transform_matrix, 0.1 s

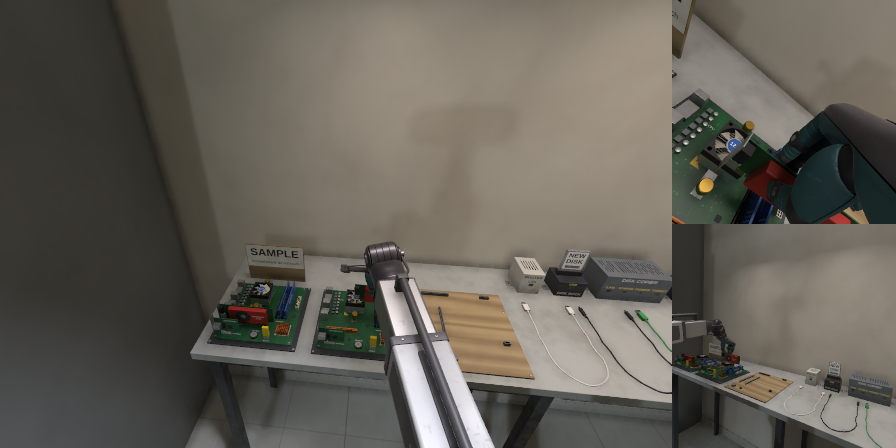R 746 80 135, 0 0 -100, 100 -10 0, 9, tips 15 37 121, 23 61 122, 7 61 123, -8 29 64, -17 31 56. Base. Camera 44 173 782, 85 1 -52, 2 -100 0
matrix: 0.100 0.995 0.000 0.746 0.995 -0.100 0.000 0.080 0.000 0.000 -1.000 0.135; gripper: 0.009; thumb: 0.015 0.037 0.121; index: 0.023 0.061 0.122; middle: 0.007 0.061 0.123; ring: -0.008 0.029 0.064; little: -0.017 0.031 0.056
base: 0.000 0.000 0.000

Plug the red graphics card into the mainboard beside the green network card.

matrix: 0.097 0.995 -0.004 0.722 0.995 -0.097 0.003 0.126 0.002 -0.004 -1.000 0.131; gripper: 0.000; thumb: 0.025 0.085 0.080; index: 0.019 0.029 0.107; middle: 0.004 0.031 0.103; ring: -0.008 0.029 0.062; little: -0.017 0.032 0.057
